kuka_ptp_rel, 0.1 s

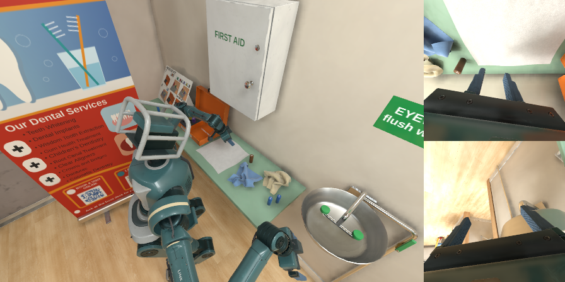R joints 100 90 -78 120 -105 86 -132, 430 -450 181, 54 -20 -82, 35 94 0, 110. L joints 81 64 -71 129 68 -86 61, 450 236 101, 50 -2 -87, 4 100 -1, 41. Torso joints 266. Base. Camera 117 -575 935, 18 70 -69, 96 -28 -4

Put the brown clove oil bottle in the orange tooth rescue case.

L: PTP_REL {A1 -0.01, A2 -3.60, A3 -0.37, A4 -2.53, A5 -0.63, A6 0.12, A7 -1.00}
